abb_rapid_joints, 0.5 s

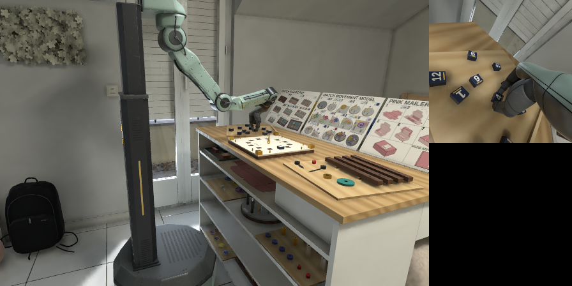R joints -5 35 67 37 -100 -83, 654 172 31, 0 -1 -100, -10 100 -1, 10, tips 19 35 149, 21 76 150, 8 53 89, -13 49 79. Torso joints 670. Base. Camera -206 -1314 371, 35 90 -25, 93 -36 0
MoveAbsJ [-5.0,35.4,66.8,37.4,-100.1,-83.0], vmax, fine, tool0;
g_MoveTo 10.1;
Set_thumb [19.2,35.2,148.7];
Set_index [20.7,76.3,149.9];
Set_middle [7.6,52.6,88.5];
Set_ring [-13.5,48.8,78.7];
Set_torso [670.1];
Set_base [0.0,0.0,0.0];

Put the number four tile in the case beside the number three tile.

MoveAbsJ [-3.7,33.6,75.6,37.9,-103.4,-75.8], vmax, fine, tool0;
g_MoveTo 0.0;
Set_thumb [20.3,48.3,145.3];
Set_index [22.6,65.4,146.5];
Set_middle [7.6,52.7,81.8];
Set_ring [-13.5,48.8,72.0];
Set_base [0.1,0.0,0.0];
